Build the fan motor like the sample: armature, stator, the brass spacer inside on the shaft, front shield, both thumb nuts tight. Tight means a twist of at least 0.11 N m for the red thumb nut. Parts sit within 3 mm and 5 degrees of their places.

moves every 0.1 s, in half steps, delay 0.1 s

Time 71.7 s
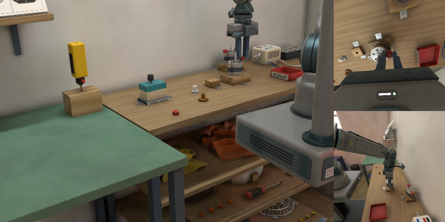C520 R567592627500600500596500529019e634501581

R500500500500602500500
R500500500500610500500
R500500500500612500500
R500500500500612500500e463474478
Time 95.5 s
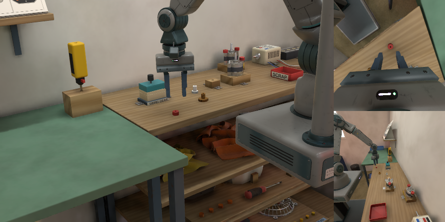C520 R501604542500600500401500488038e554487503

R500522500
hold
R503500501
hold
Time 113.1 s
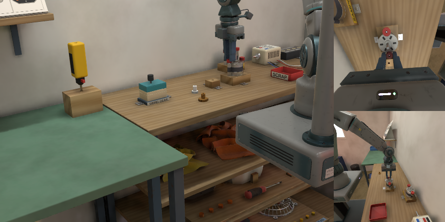C520 R554592618502600501535500406019e599482563

R499500498499612498500
R499500498499612498500e484500496
R497500499500612500500
R497500499500612500500
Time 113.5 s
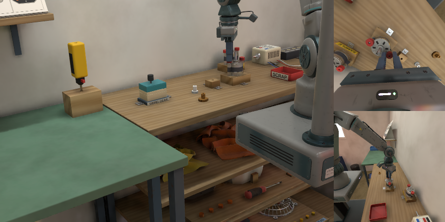C520 R554592618502600499454500411019e595482561

R498500501500612500500
R498500501500610500500
R498500501500612500500
R498500501500612500500
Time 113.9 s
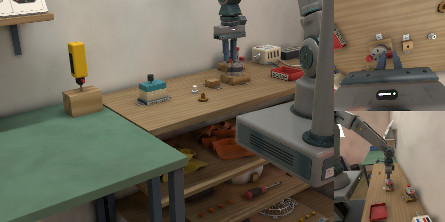C520 R554592618500600498403500475019e591481559

R498500501500612500500
R498500501500612500500
R499500503502612499500
R499500503501612497500
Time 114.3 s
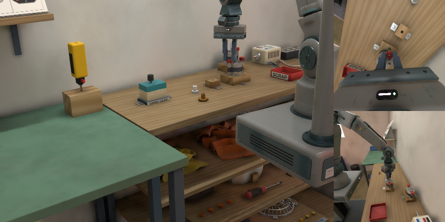C520 R554592618498600498417499556019e587481556

R501500502499612498500
R501500502500610500500
R501500502500610500500
R501500502500612500500e489500493
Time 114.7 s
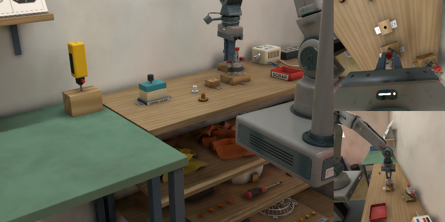C520 R554592618498600500486500599019e584480554

R501500502499612498500
R502500499499612498500
R502500499500602500500
R502500499500584500500
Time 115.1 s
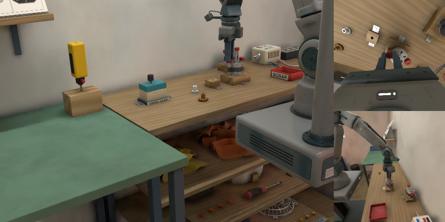C520 R554592618498600502564500577019e580480552

R502500499499556498500
R502500499499526498500
hold
hold
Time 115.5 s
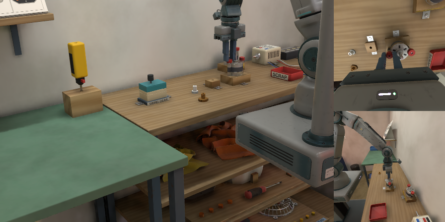C520 R554592619499600502586500551019e579481551

R502500499500500500510
R502500499500500500507
hold
hold
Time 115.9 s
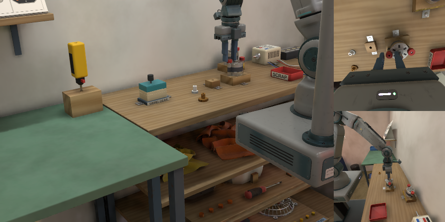C520 R554592618499600502586500551026e579481551

R498500501500494500500
R500498500500470500500
R500498500500440500500
R499498498500412500500
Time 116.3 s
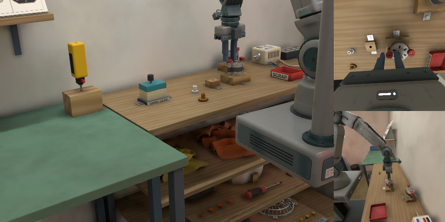C520 R554591618499600502577500564026e580480551

R500500500500392500500
R500500500500384500500
R500500500500382500500
R499500498500382500500
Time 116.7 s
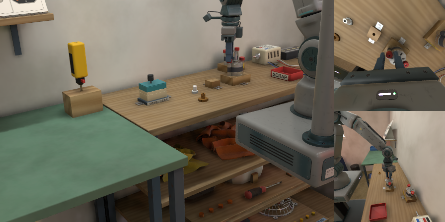C520 R554591618498600501508499600026e584480554

R500500500498382501500
R500500500498384501500
R500500500501384502500e524502513
R502500499501382502500
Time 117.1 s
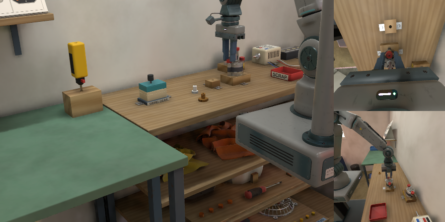C520 R554592618499600499428500570026e588481556

R502498499500382500500
R500500500500382500500
R500500500498382501500
R503500501498382501500
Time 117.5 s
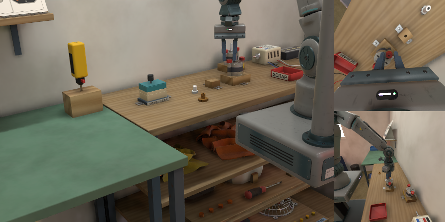C520 R554591618500600498401500488026e592481559

R500500500500382500500
R499500498500382500500
R500500500500384500500
R501500502500384500500
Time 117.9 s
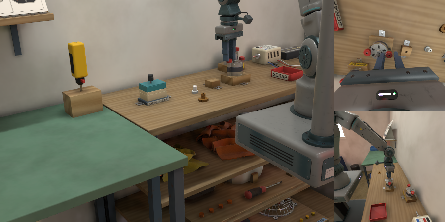C520 R554591618502600498447500415026e595482561

R500500500500382500500
R500500500500382500500e527504514
R501500502501382502500
R501500502501382502500
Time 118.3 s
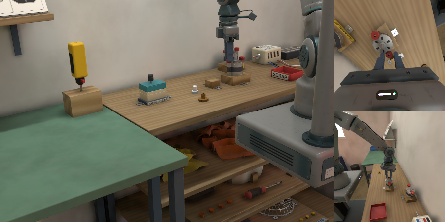C520 R554592618502600500531500405026e601483564

R500500500500382500500
R500500500500384500500
R500500500500384500500
R500500500500382500500
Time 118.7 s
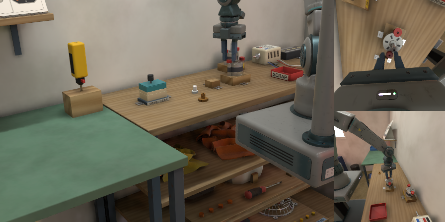C520 R554592618501600502593500464026e607484567

R500502500500386500500
R500500500500402500500
R500500500500424500500
R500500500500458500500e521512515
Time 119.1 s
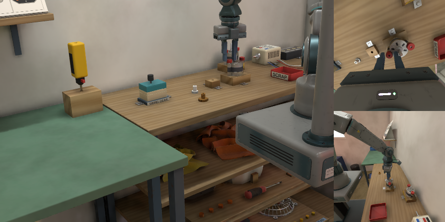C520 R554592618500600502591499540026e613487571

hold
hold
R497500499500500500500
R498500501500500500497
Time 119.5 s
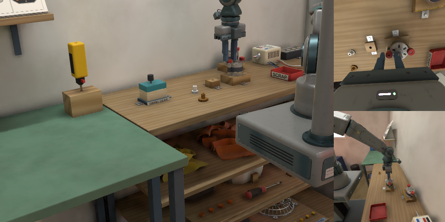C520 R554592618500600502586499551026e615488572

hold
R502502499
R502502499500500500477
R500500500
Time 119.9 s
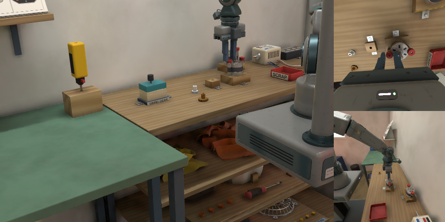C520 R554592618500600502586499551019e615488572

hold
R500500500500504500500
R500500500500528500500
R500500500500556500500
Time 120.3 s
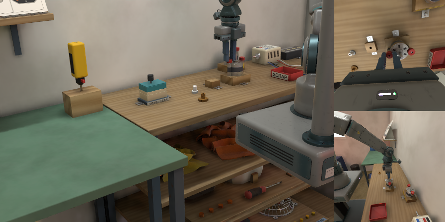C520 R554592618500600502590499543019e614487571

R500500500500584500500
R500500500500602500500
R500500500500610500500
R500500500500612500500
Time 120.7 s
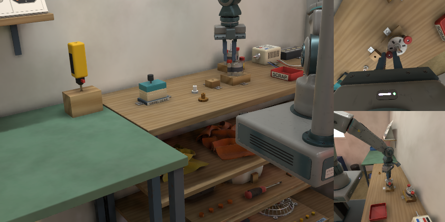C520 R554592618501600502596500474019e607484567

R500500500500612500500
R500500500500610500500
R500500500500610500500
R500500500499612498500
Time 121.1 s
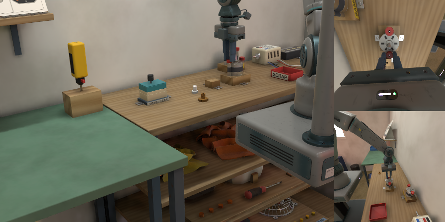C520 R554592618502600501545500411019e600483564

R500500500499612498500
R499500498500612500500
R499500498500612500500
R499500498500612500500
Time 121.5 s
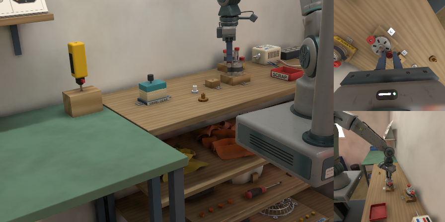C520 R554592618502600499463500407019e595482561

R499500498500612500500
R500500500499612498500
R500500500499610498500
R500500500500610500500e491498493
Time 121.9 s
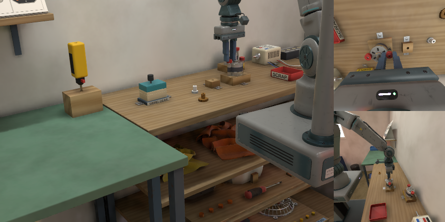C520 R554592618500600498406500465019e591481559

R500500500500612500500
R500500500500612500500
R500500500500612500500
R500500500499612498500
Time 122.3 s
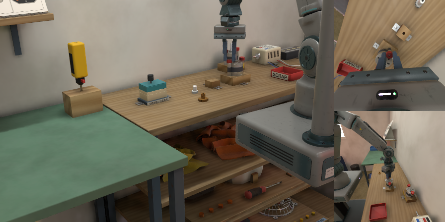C520 R554592618498600498412499547019e589481557

R500500500499612498500
R500500500499612498500
R500500500499612498500
R500500500499612498500
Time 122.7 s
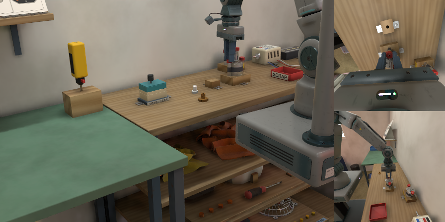C520 R554592618497600500476499597019e585480554

R500500500499612498500
R500500500499610498500
R500500500500610500500
R500500500500608500500
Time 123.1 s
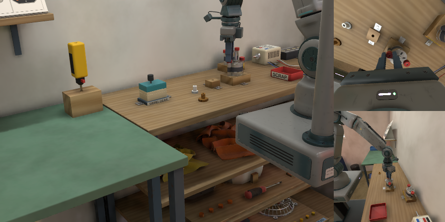C520 R554592618498600502556500583019e580480552

R500500500500594500500e489502493
R500500500499572498500e483502491
R500500500499540498500
R500500500500514500500
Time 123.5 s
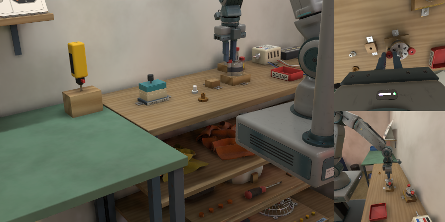C520 R554592618499600502590500543019e577481550

hold
hold
R500500500500500500510
R500500500500500500507e491502496
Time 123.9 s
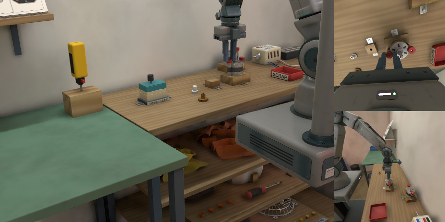C520 R554592618499600502591500541024e577481550

hold
hold
R502498499500484500500
R500498500500456500500
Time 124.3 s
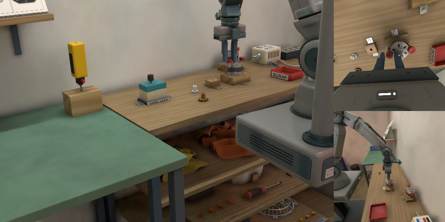C520 R554592618499600502589500546026e576481550

R500498500500426500500
R500498500500400500500
R500498500500386500500
R500500500501382502500
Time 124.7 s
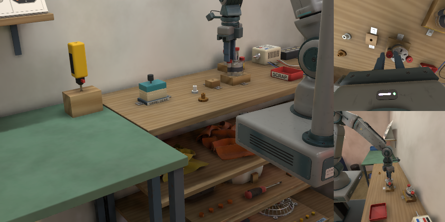C520 R554591618499600501539499592026e580480552

R500500500499382503500
R500500500498382501500
R500500500500382500500
R499500498500384500500
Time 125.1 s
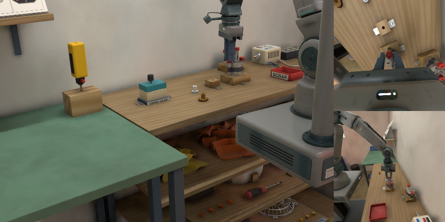C520 R554592618498600499454500589026e584480554

R502500499500384500500
R500500500500382500500
R500500500498382501500
R500500500498382501500
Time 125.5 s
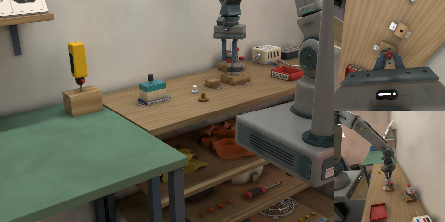C520 R554591618499600498402500521026e587481557

R503500501501382502500
R502500499501382502500
R502500499500382500500
R500500500500382500500
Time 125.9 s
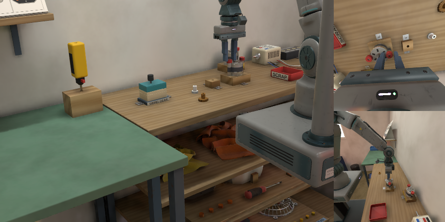C520 R554592618501600498422500437026e591481558

R500500500500384500500
R500500500500384500500
R501500502500382500500
R501500502500382500500
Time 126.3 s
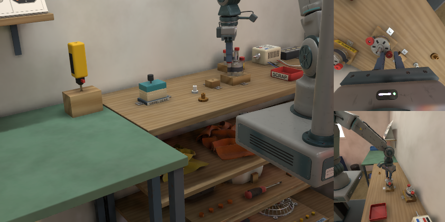C520 R554592618502600500499500400026e594481560

R500500500500382500500
R498500501500382500500
R498500501500382500500
R500500500498384501500
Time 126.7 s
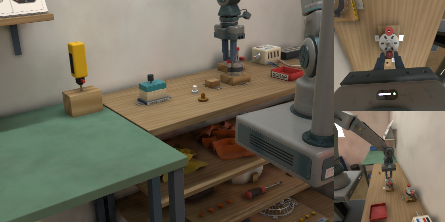C520 R554592618502600502577499436026e599482563

R500500500499384503500
R500500500501382502500e536508518
R500500500500392500500
R500500500500412500500
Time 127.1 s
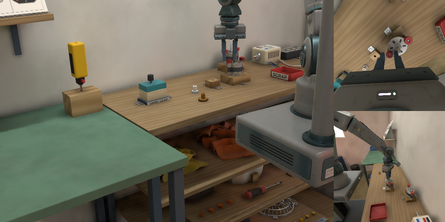C520 R554592618500600502599499516026e606484566

R500500500500442500500
R500500500500474500500
hold
hold
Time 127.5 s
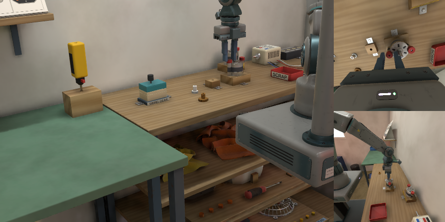C520 R554592618500600502591499542026e608485568

hold
R502502499500500500497
R500502500500500500474
R500502500
R500502500500504500500
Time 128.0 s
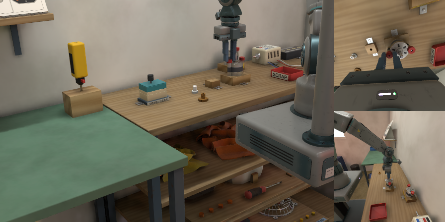C520 R554592618500600502591500542019e608485568

R500502500500528500500
R500502500500558500500
R500502500500586500500
R500502500500604500500
